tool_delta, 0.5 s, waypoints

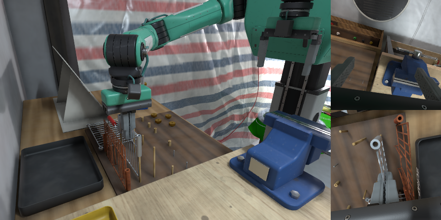R -89 271 482, 0 100 0, -86 0 -50, 2. L 313 105 567, 0 100 0, 59 0 -81, 110. Base. Camera 387, 1 39 92, 100 -2 0

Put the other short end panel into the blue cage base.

R499499388500500500498 L501500500 B500500500
